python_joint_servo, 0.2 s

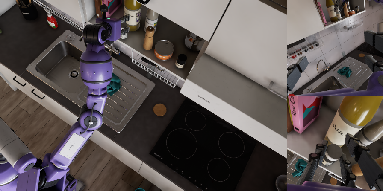R joints 128 41 -46 42 -117 86 4, 739 -108 765, 82 10 -57, 26 -94 21, 38. L joints 6 78 85 135 -66 71 20, 276 269 654, 84 -54 -7, -55 -83 -9, 128. Torso joints 538. Camera 117 -558 1650, 39 17 -91, 55 -83 8
right.servo_j([2.234, 0.723, -0.807, 0.739, -2.047, 1.504, 0.078])
right.gripper.move(0.038)
left.servo_j([0.102, 1.362, 1.489, 2.359, -1.152, 1.233, 0.352])
left.gripper.move(0.128)
torso.move(0.538)

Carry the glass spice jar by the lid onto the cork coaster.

right.servo_j([2.252, 0.712, -0.810, 0.704, -2.049, 1.500, 0.062])
right.gripper.move(0.029)
left.servo_j([0.101, 1.363, 1.486, 2.360, -1.153, 1.231, 0.352])
